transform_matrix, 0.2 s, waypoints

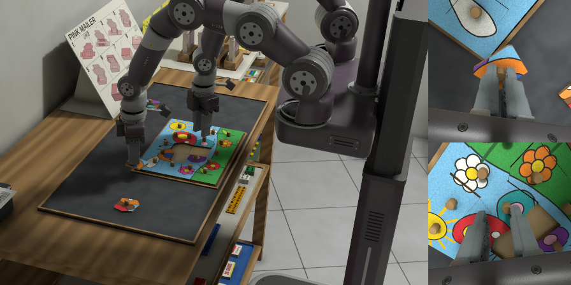R 393 -48 54, 0 1 -100, -83 56 1, 28. L 507 185 63, 1 0 -100, -50 86 -1, 10. Base. Camera -157 1605 1041, 25 -82 -51, -95 -32 4
right matrix: -0.557 -0.830 -0.002 0.393 -0.830 0.557 0.007 -0.048 -0.005 0.006 -1.000 0.054; gripper: 0.028
left matrix: -0.864 -0.503 0.011 0.507 -0.503 0.864 -0.001 0.185 -0.009 -0.007 -1.000 0.063; gripper: 0.010
base: 0.000 0.000 0.000

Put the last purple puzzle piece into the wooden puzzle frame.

right matrix: -0.548 -0.836 0.011 0.431 -0.836 0.548 0.026 -0.073 -0.027 0.005 -1.000 0.062
left matrix: -0.974 -0.227 0.002 0.489 -0.227 0.974 0.005 0.156 -0.003 0.004 -1.000 0.065; gripper: 0.000
